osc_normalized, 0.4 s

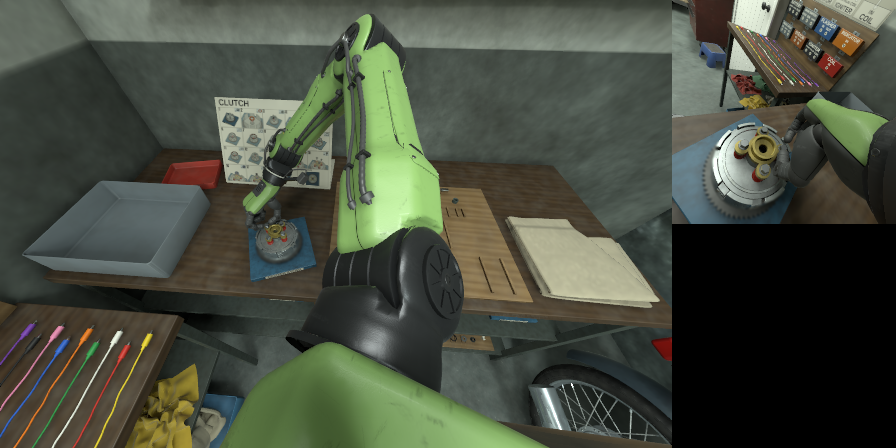R 425 -348 94, -5 12 -99, 51 86 8, 6, tips 18 32 106, 18 62 108, 7 44 74, -10 40 66. Base. Head -66 52. Camera 80 -69 612, 25 -56 -79, -91 -41 0

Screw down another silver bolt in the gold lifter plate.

[0.002, 0.001, 0.000, -0.115, -0.081, 0.386, 0.88, 0.000, 0.000, 0.000, 0.000, 0.000, 0.000, 0.000, 0.000, 0.000, 0.000, 0.000, 0.000, 0.000, 0.000, 0.000, 0.000, 0.000]
